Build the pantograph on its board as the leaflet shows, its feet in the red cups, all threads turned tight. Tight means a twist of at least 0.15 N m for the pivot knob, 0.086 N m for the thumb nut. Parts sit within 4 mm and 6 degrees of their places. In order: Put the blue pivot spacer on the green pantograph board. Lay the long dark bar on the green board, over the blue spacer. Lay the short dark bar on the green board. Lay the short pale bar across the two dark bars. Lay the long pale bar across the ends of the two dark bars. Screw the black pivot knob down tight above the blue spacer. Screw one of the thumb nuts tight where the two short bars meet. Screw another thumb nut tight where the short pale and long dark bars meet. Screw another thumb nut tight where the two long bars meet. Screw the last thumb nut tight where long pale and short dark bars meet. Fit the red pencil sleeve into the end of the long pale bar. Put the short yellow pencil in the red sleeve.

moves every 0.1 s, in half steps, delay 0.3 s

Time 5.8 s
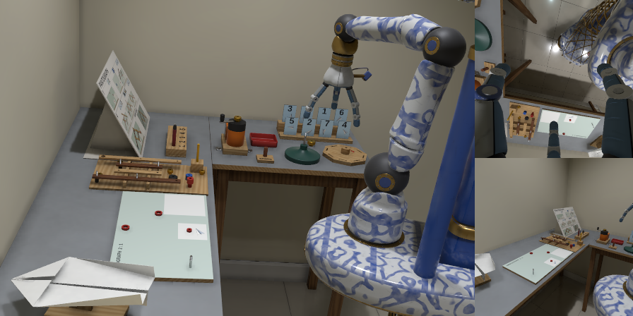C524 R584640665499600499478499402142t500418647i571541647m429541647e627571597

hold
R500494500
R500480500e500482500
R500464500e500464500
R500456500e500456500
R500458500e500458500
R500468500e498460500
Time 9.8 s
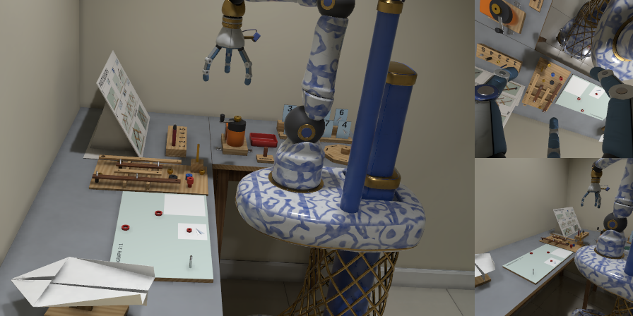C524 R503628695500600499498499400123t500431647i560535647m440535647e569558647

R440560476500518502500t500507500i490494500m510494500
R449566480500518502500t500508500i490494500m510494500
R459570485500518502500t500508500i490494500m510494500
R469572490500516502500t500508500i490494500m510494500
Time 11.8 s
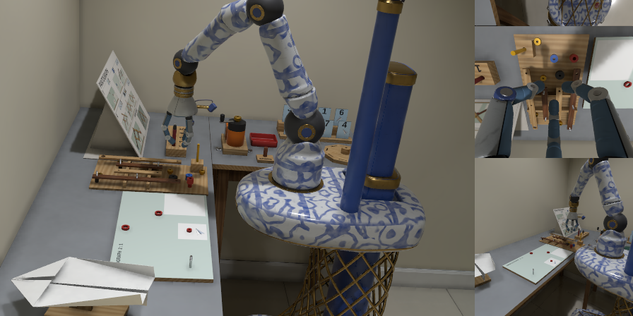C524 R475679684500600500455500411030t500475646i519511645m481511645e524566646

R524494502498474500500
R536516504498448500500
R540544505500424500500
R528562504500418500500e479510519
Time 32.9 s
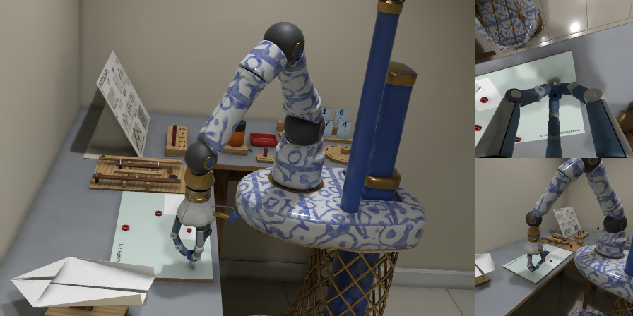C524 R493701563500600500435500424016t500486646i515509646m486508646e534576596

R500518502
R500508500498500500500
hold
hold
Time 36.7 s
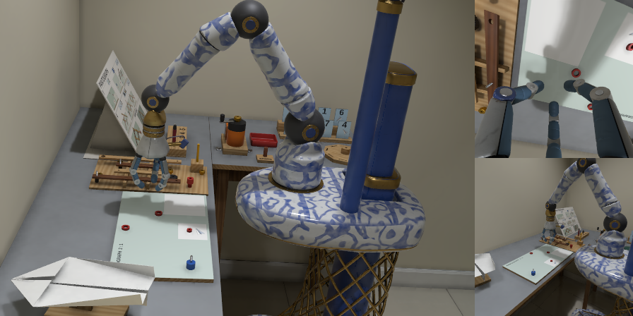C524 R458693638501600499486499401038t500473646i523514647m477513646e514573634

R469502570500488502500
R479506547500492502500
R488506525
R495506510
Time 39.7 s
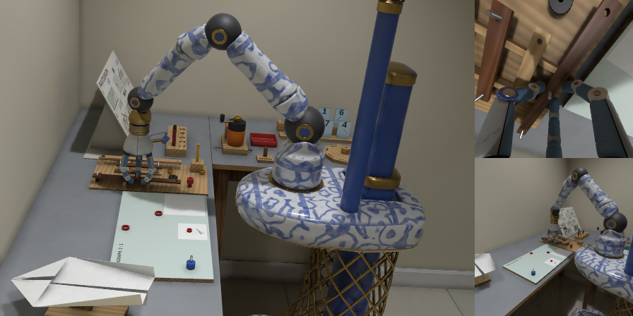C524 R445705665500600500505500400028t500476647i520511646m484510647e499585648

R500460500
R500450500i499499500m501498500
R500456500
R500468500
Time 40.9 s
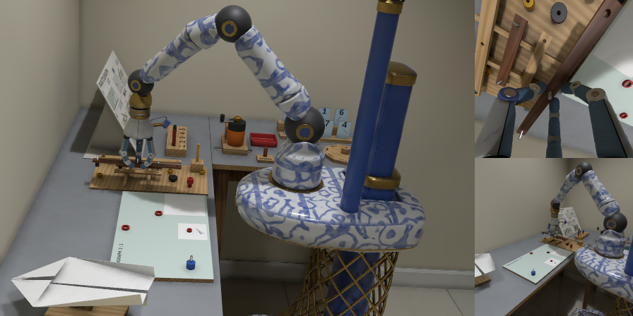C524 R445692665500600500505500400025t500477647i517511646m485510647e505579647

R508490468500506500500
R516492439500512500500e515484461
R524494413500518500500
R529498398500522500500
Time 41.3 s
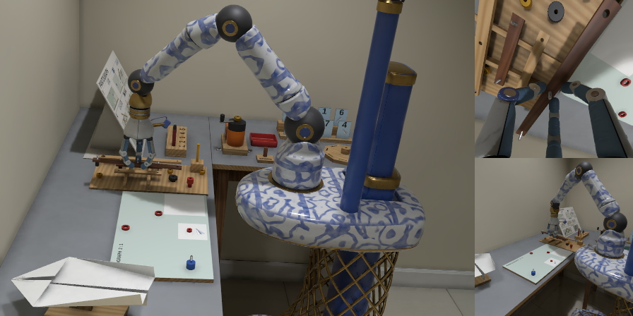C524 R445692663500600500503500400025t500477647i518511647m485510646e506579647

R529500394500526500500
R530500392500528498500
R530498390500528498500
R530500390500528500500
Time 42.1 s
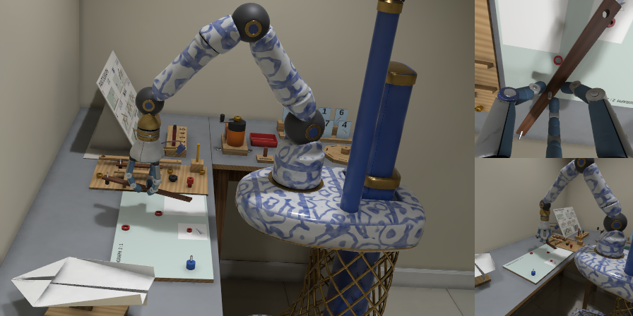C524 R457691621500600501469501405025t500477647i518511647m485510646e515573626

R530502392500526500500
R527510402500524500500
R524518417498520500500
R516528441498514500500
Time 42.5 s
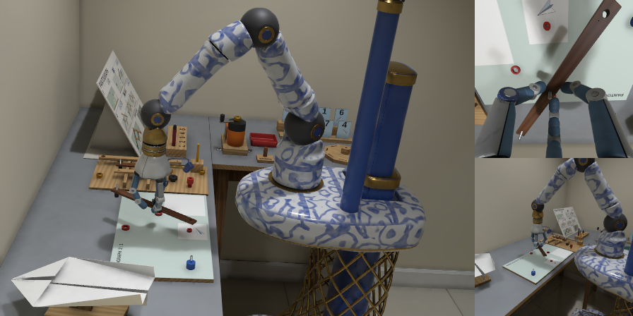C524 R464691597500600501449501414025t500477647i518511647m485510646e520573614

R510532467498510500500
R505524488
R500512496500502500500
R500504500
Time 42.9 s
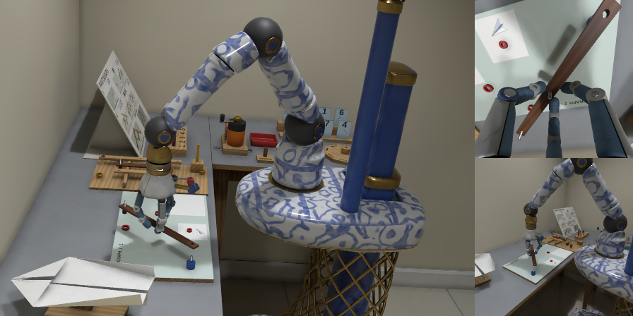C524 R468696581501600501438501421025t500477647i518511647m485510646e522577604

hold
hold
R500502500498500500500
R500508500496500500500
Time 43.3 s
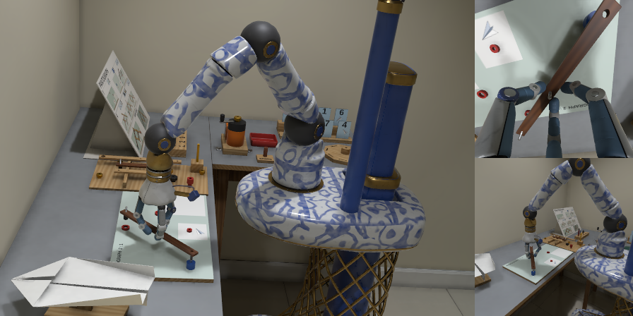C524 R469698580501600501437501422025t500477647i518511647m485510646e521579602

R500510500
R500510500498500500500
R502510500
R502508502
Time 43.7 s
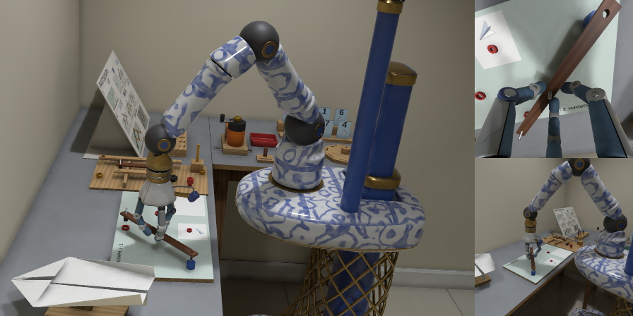C524 R469699580501600499437500423025t500477647i518511647m485510646e520579603

hold
hold
hold
R500506500
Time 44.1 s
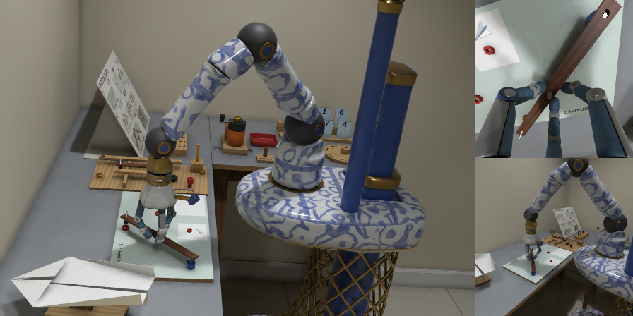C524 R469701580501600499437500423025t500477647i518511647m485510646e519580603

R500514500
R500516500
R500514500
R500508500
hold
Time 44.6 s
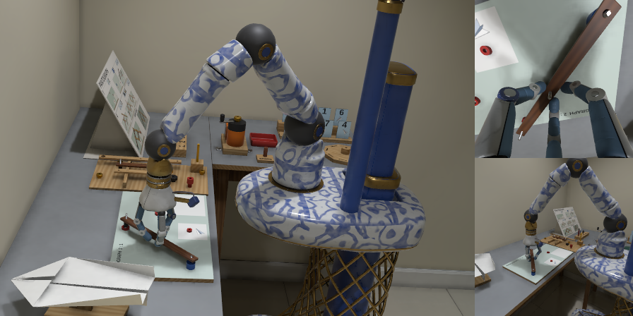C524 R469703580501600499437500423025t500477647i518511647m485510646e518580602

R500500500498500500500
hold
hold
Rm501498499
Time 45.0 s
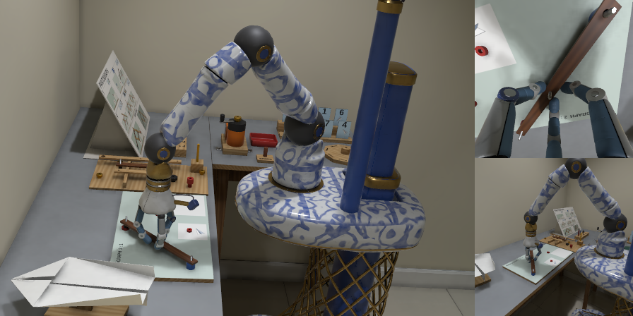C524 R469705580501600499437499423025t500477647i518511647m485510646e517581602

Rt500501500i500499500m500499500
Rt500499500i501500500m499500500
Rt500499500i501501500m499501500
Rt500498500i502501500m498501500
Rt500497500i503502500m497501500
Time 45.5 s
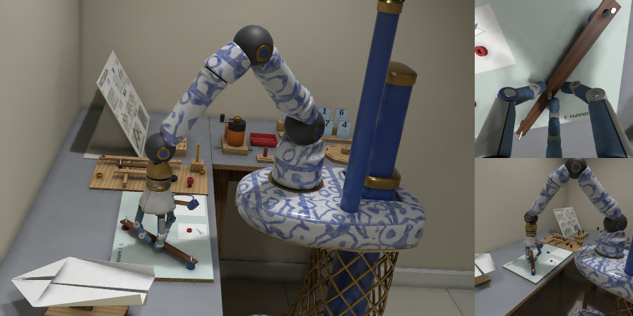C524 R469705580501600498437499423026t500477647i518511647m485510646e517581602

Rt500496500i504502500m494503500
Rt500498499i504502500m494503500
hold
Rt500501500
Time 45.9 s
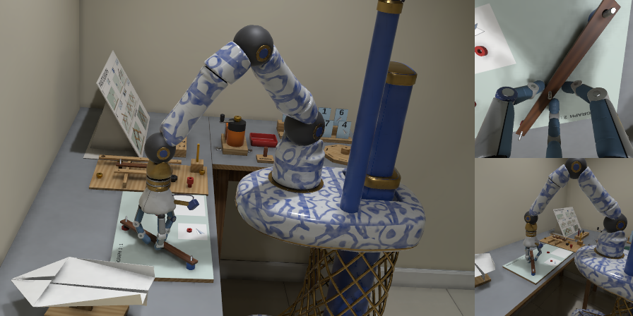C524 R469705580501600498437499423031t500474647i520512647m482511646e517581602

hold
hold
R500486500
R500472502500498500500
R497452514500496500500
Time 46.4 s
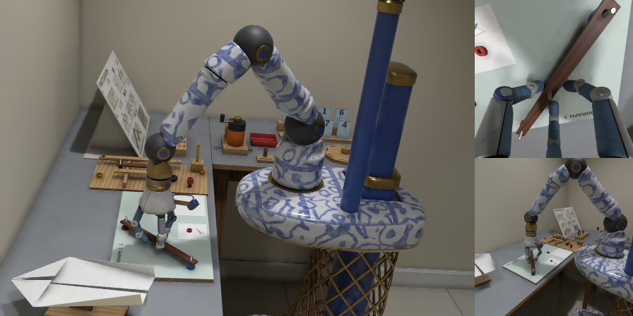C524 R469705580501600498437499423038t500473647i523514647m477514646e517581602

R492442532500492500500
R486456563502488500500
R480478589502484500500e497482542
R475492604500482500500e489488543
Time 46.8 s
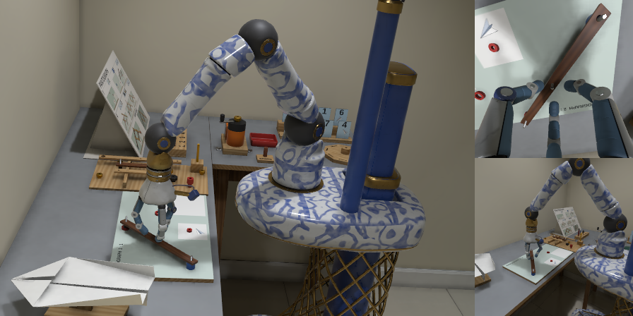C524 R468697582501600498439499421038t500473647i523514647m477514646e519578605

R477498605500482500500e485492545
R477500605502480500500
R477500605502480500500
R475498606502478500500
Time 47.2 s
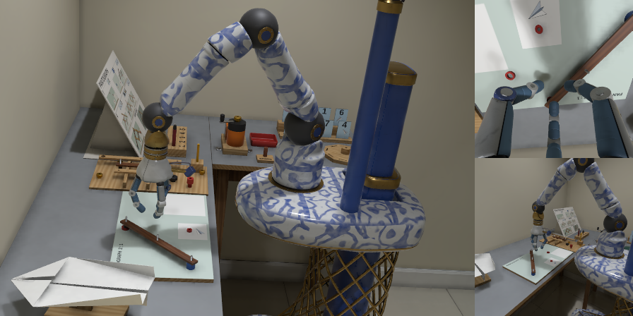C524 R464693602500600498449498414038t500473647i523514647m477514646e520573614

R475498604502478500500
R477500605502478500500
R477500603502478500500
R477500605500478500500
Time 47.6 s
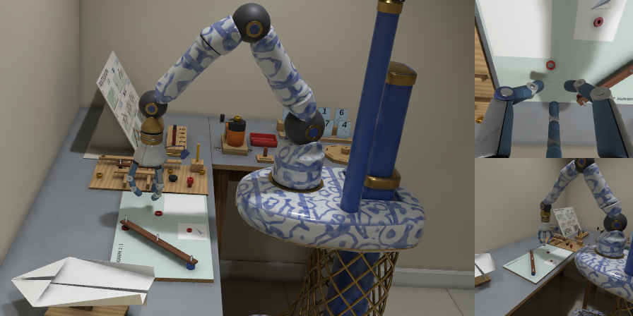C524 R458693624501600499463499407038t500473647i523514647m477514646e515573625

R477500605500480502500
R477500605502480502500e481514543
R477500605502480500500e479516543
R477500603502480500500e479520549
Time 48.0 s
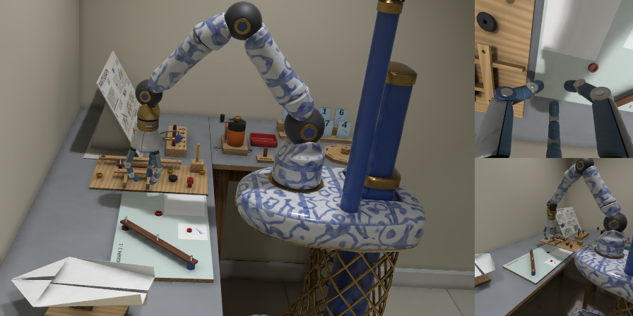C524 R453693647501600499479499402038t500473647i523514647m477514646e511574636

R477500605502480502500e480520551
R479500601502482502500
R480500591502486500500
R483504569500490500500
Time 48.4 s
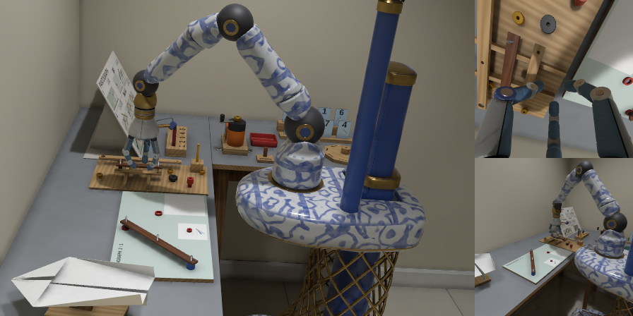C524 R448693669500600499494499400038t500473647i523514647m477514646e506578647

R489506545500492502500
R494506524
R497504510
R500504504502500500500
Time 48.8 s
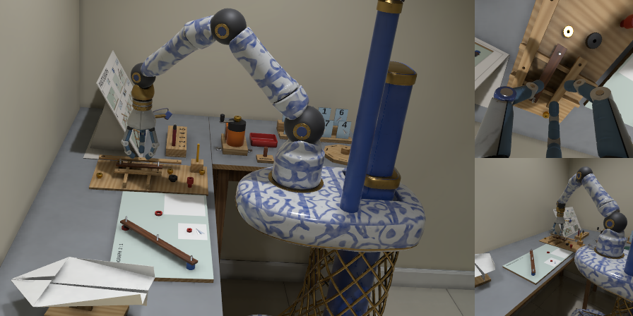C524 R444693687500600499504499400038t500473647i523514647m477514646e502583657

hold
hold
hold
R500512498
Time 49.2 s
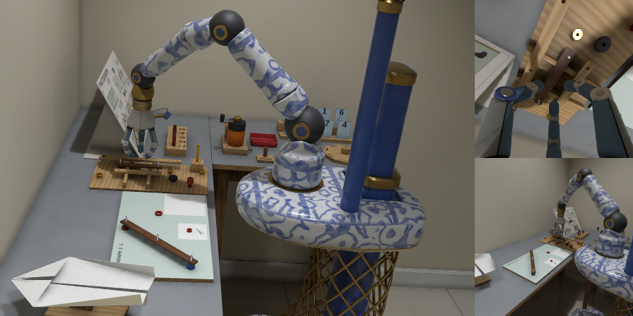C524 R444694689500600500505500400038t500473647i523514647m477514646e502584659

R500526498
R500536500498500500500
R500536500
R500534500
R500526498
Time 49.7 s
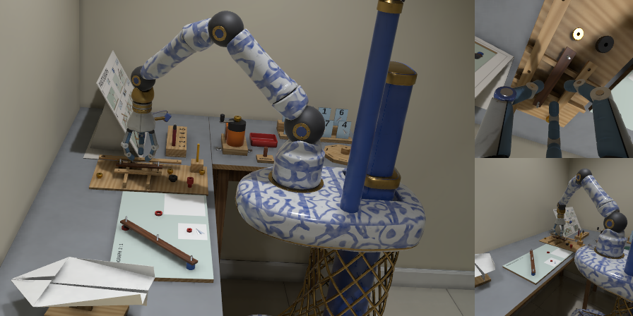C524 R444697689500600500505500400038t500473647i523514647m477514646e501586659

R500514500
hold
Rt500504499i499498500m502498500
Rt500506499i497497500m504497500
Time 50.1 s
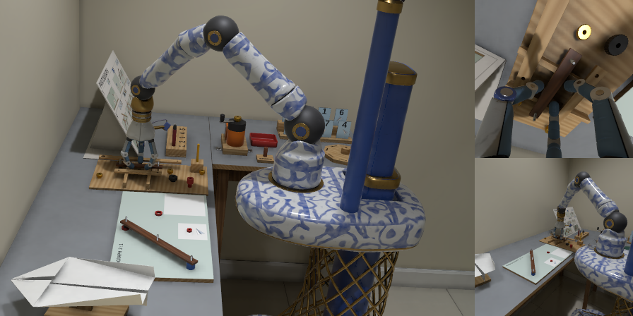C524 R443704689500600499505499400038t500473647i523514647m477514646e498589661

Rt500506500
Rt500504500i497498500m504498500
Rt500499500i496498500m500501500
Rm499500500
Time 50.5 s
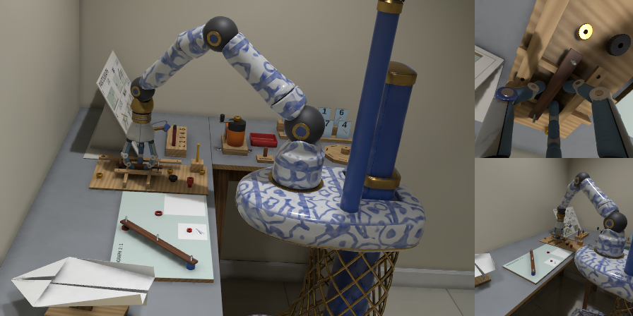C524 R443705689500600499505499400033t500476646i521513646m478512647e498589661

Ri496497500
Rt500504499i499499499m503498499
R500498500i499499499m504498499
R500488500
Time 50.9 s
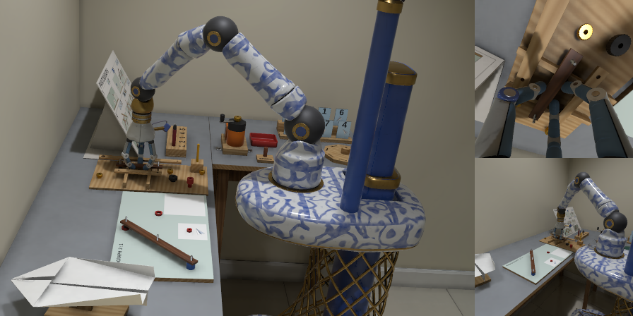C524 R444705689500600499505499400029t500477647i518511647m480512647e498589661

R500476500i499498499m502498499
R500460500m501498499
R500452500
R500456500
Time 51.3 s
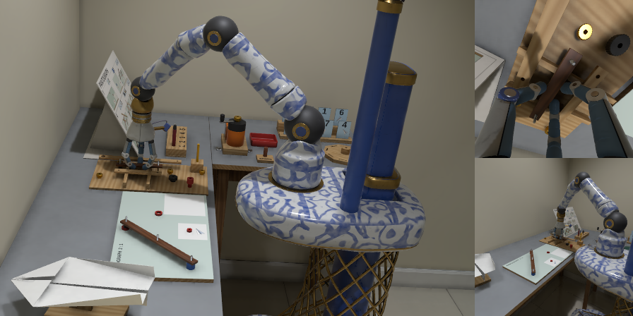C524 R443704689500600499505499400027t500478647i517511646m482512646e498589661

R500468500
R500482500
R500492500
R500496500
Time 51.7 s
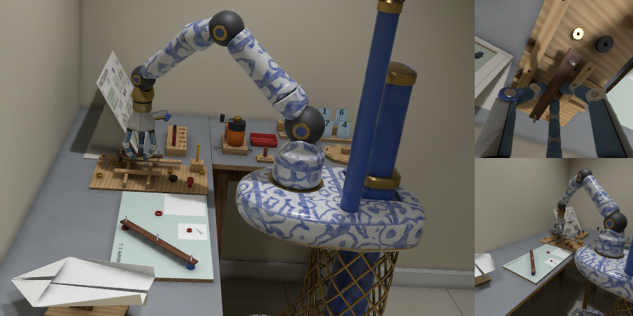C524 R444695689499600499505499400026t500478647i517511646m482512646e502585660

hold
Rm500498500
hold
R500498498
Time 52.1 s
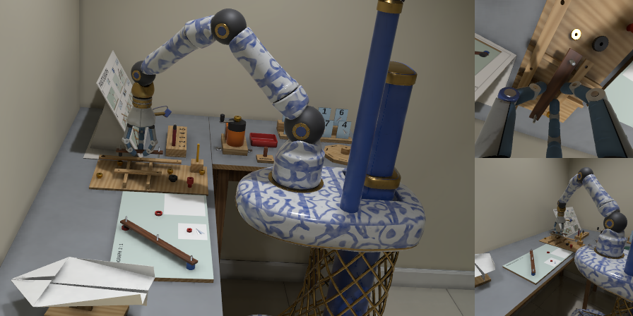C524 R443692689500600499505499400026t500478647i517511646m482512646e503584660

R505494488500502500500
R512490473500506500500
R524492444502514500500e519474459
R536496418502522500500e524468446
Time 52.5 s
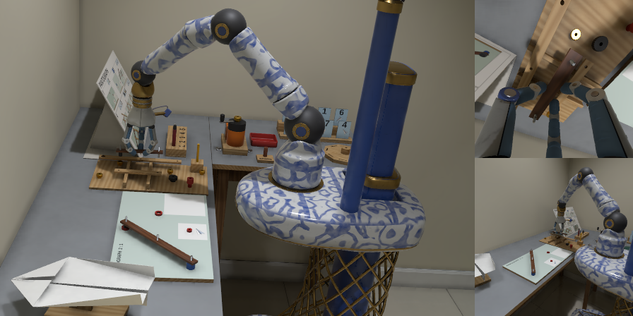C524 R443692689500600499505499400026t500478647i517511646m482511646e503583659

R543498403500526500500e530466442
R545498401500528498500
R545498397500530498500
R543498397500530498500
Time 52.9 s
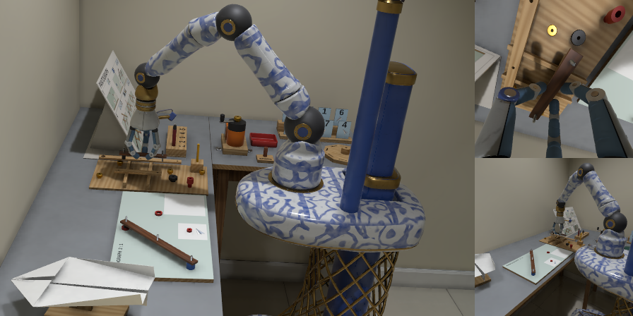C524 R448691678499600500495500400026t500478647i517511646m482511646e507578652

R545500399500530500500
R545500397500532500500
R543500397500532498500
R543500399498530498500
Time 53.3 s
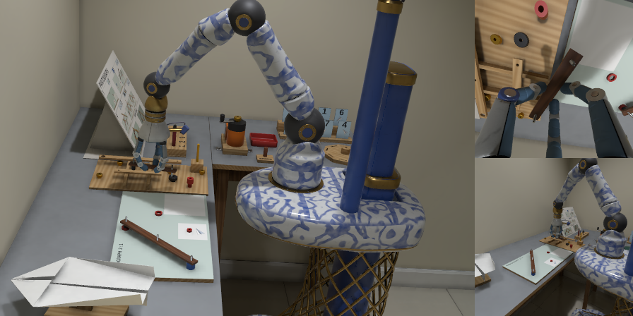C524 R458691656500600501474501404026t500478647i517511646m482511646e514572640

R543504405498528500500
R540510411500526500500
R534522420500522498500
R529532434500520498500
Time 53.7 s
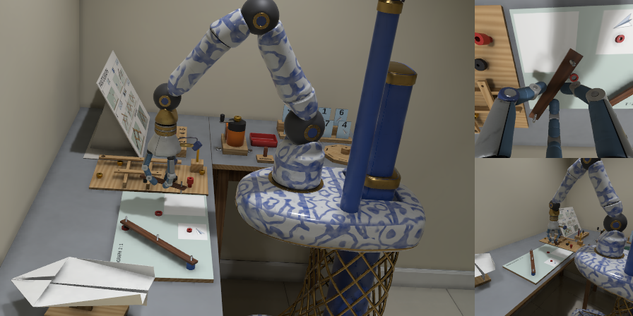C524 R468691633500600501452501412026t500478647i517511646m482511646e522568630

R519536457498514500500
R511536479498510500500
R505526492
R500512498500502500500
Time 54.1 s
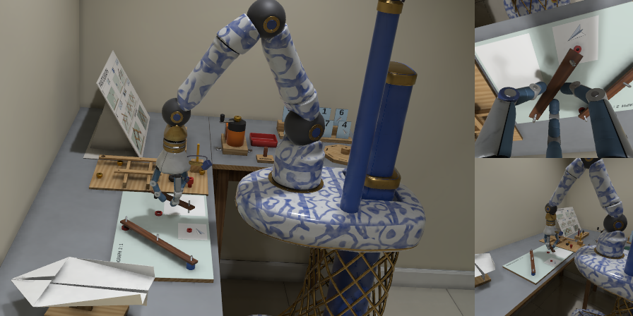C524 R475696616501600502437502422026t500478647i517511646m482511646e524569621

R500504500
hold
hold
hold
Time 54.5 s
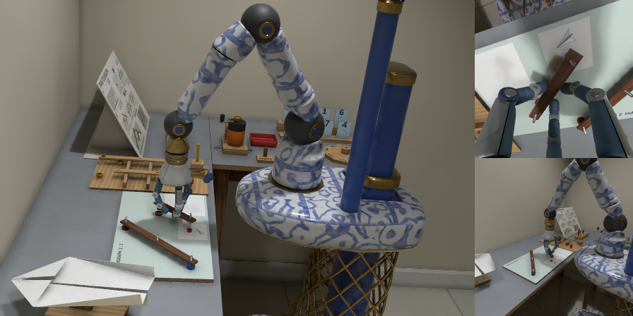C524 R477701613501600502434502425026t500478647i517511646m482511646e521571618

R500502500500500502500
R500506498500500504500
R500510498
R500512498500498502500
R500514500
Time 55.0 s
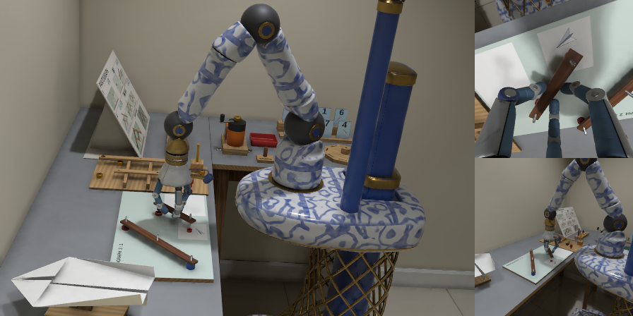C524 R477702613500600502434502425026t500478647i517511646m482511646e521572618

R502512500
R500508500
hold
hold
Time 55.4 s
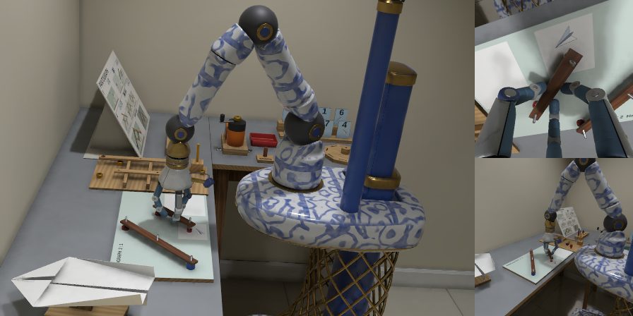C524 R477704613499600502434500425026t500478647i517511646m482511646e519573617

hold
R500490500
R500482500
R500482502498502496500e510494503
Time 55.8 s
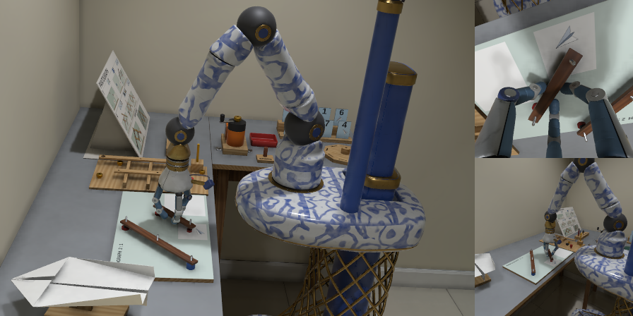C524 R477705613499600502434500425026t500478647i516510646m482511646e519573617

R500490502497502492500
R498496500496502494500
R498500500498500496500
hold
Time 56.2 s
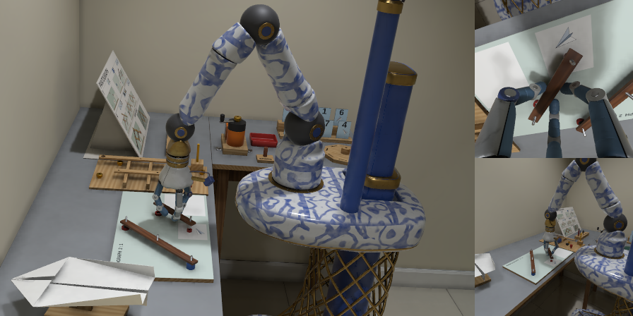C524 R477702613500600501434501425026t500478647i516511646m482511646e520572618

hold
hold
R500500502498500498500
R500502500
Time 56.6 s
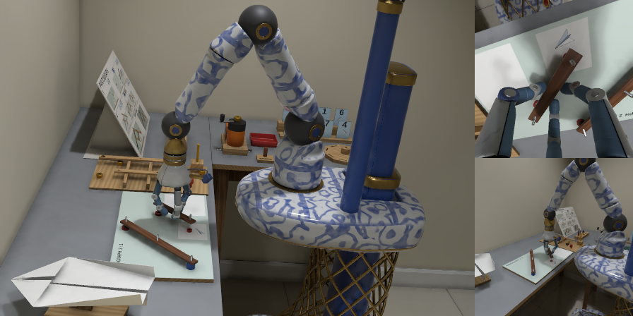C524 R477702613503600500434502425026t500478647i516511646m482511646e519572619

R502504500498498496500
R502506500498496496500
R500510500498498498500
R500514500
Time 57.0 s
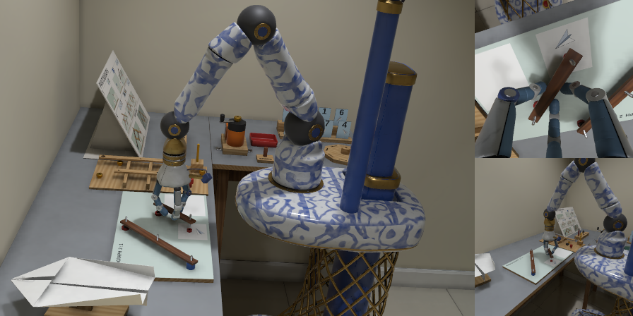C524 R477703613504600499434502425026t500478647i516511646m482511646e519573619

R500510500
hold
R500500500
hold
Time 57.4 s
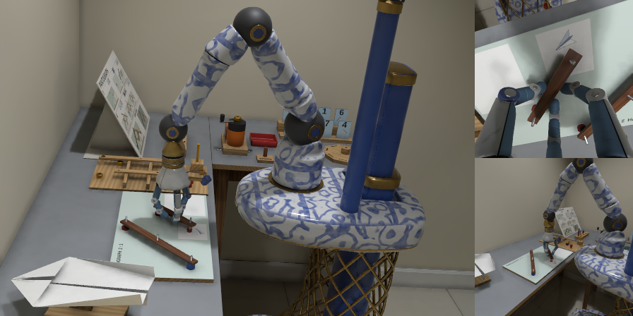C524 R477705613506600498435502424026t500478647i516511646m482511646e516574619

hold
R500498500
R500496502
R498498502
hold
R500502500
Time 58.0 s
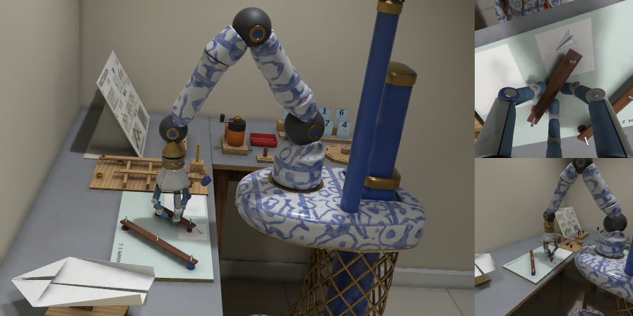C524 R477705613506600498435502424026t500478647i516511646m482511646e516574619

R500504500
R500504500
R500504500
hold
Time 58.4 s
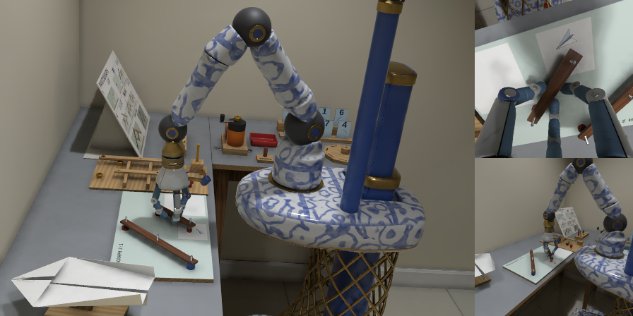C524 R477705613506600498435502424026t500478647i516511646m482511646e516574619

hold
hold
Rt500501499i500499500m500499500
Rt500501500i499500500m500499500
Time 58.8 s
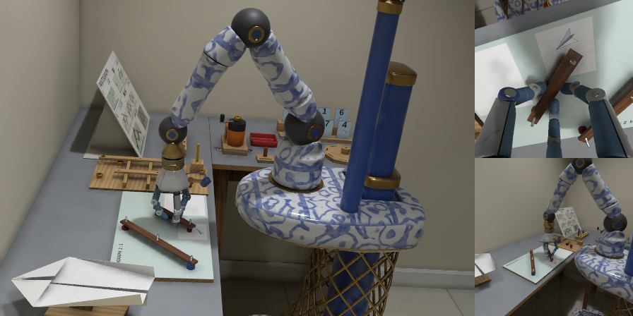C524 R477706613506600498435502424026t500478647i516511646m482511646e515575619

Rt500499500i501501500m499501500
Rt500498500i502501500m498501500
Rt500497500i503501500m497501500
Rt500497500i503501500m497501500
Rt500497500i504501500m497501500
Ri504501501
Rm498501500
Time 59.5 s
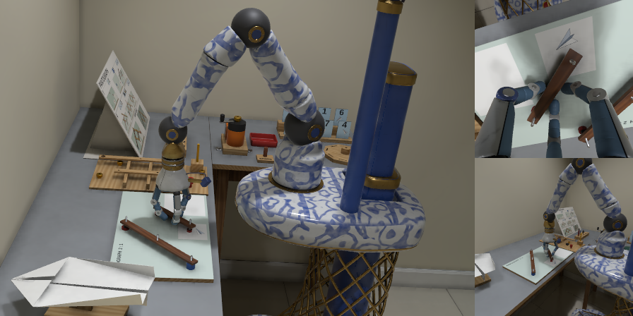C524 R477706613506600498435502424030t500475647i518512646m480512646e515575619

Ri502501501
hold
hold
R500488500i501500500
R500472502
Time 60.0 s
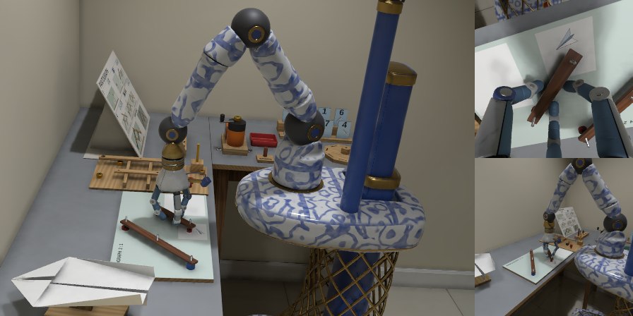C524 R477706613506600498435502424038t500473647i522513647m477514646e515575619

R495452510500494500500
R488442523500488500500
R474452550500482502500
R463472576500476502500
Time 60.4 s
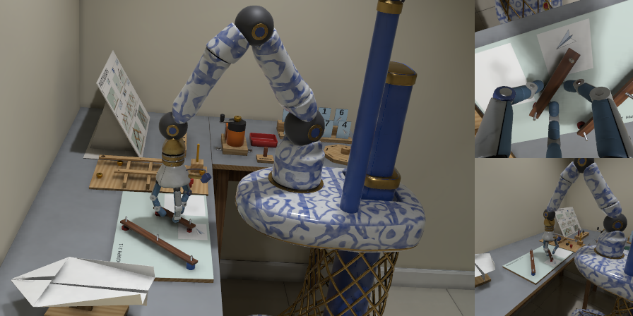C524 R477702613506600498435502424038t500473647i523513647m477514646e517573620

R456488587500472502500
R454496591500470502500
R453500593500468502500
R453500595500466504500e469514536
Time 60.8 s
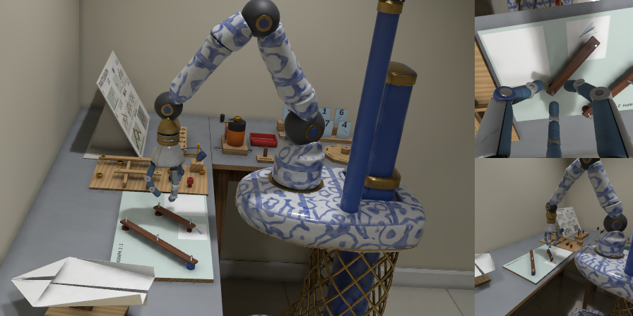C524 R470693626505600498448501415038t500473647i523513647m477514646e521569627

R455500593502466504500
R456500591502468504500
R454500591502468504500
R454500591502468504500
